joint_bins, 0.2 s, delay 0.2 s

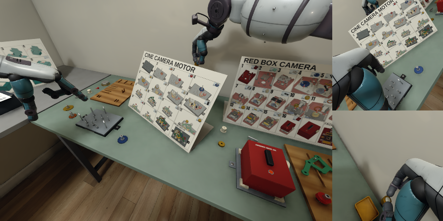R joints 143 29 -97 79 84 -66 37, 925 -50 208, -4 -2 -100, 96 28 -4, 5, tips 25 38 134, 27 73 136, 9 55 82. L joints 111 99 -58 128 109 -63 -11, 530 401 180, 4 -2 -100, -76 65 -4, 85, tips 21 14 152, 21 -130 153, 8 -54 93. Torso joints 282. Base. Head 9 39. Camera 262 13 422, 77 12 -63, 15 -99 0

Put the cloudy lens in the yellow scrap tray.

123 129 122 131 123 136 132 0 128 128 128 128 128 128 128 128 128 128 128 128 128 128 128 128 184 128 128 128 128 128 128 128 128 128 128 128 128 128 128 128
